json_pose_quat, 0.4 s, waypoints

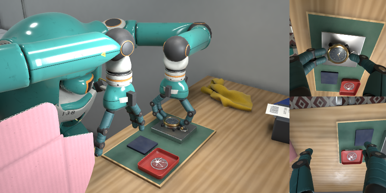R 458 -134 98, 0 -1 -100, -1 100 -1, 126, tips 0 -75 146, 12 74 147, -12 74 147. L 470 95 41, 0 1 -100, 100 6 0, 54, tips 0 36 133, 12 -35 134, -12 -35 135. Base. Camera 870 -577 501, -54 72 -44, 79 61 2
{"right": {"position": [0.458, -0.134, 0.098], "rotation": [0.001, 0.003, -1.000, 0.003], "gripper": 0.126, "thumb": [0.000, -0.075, 0.146], "index": [0.012, 0.074, 0.147], "middle": [-0.012, 0.074, 0.147]}, "left": {"position": [0.470, 0.095, 0.041], "rotation": [0.002, -0.684, -0.730, -0.003], "gripper": 0.054, "thumb": [0.000, 0.036, 0.133], "index": [0.012, -0.035, 0.134], "middle": [-0.012, -0.035, 0.135]}, "base": [0.000, 0.000, 0.000]}

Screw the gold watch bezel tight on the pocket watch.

{"right": {"position": [0.459, -0.134, 0.098]}, "left": {"position": [0.470, 0.094, 0.040], "rotation": [0.001, -0.444, -0.896, -0.005], "gripper": 0.047, "thumb": [0.000, 0.032, 0.130], "index": [0.012, -0.030, 0.130], "middle": [-0.012, -0.031, 0.131]}}
